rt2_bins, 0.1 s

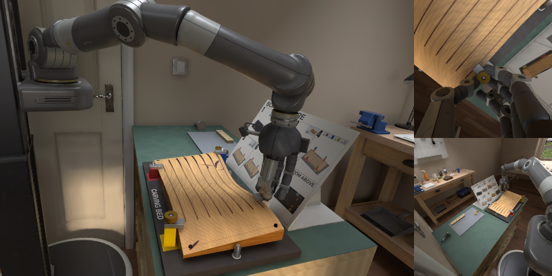R 510 -604 99, 0 1 -100, 87 49 0, 14, tips 0 -18 174, 30 10 178, 0 19 178, -30 -4 172. Base. Camera 71 -995 407, 49 81 -32, 87 -49 9

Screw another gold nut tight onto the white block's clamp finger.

0 127 128 128 128 129 114 255 128 128 128 128 128 128 128 128 128 128 128 128 128 128 128
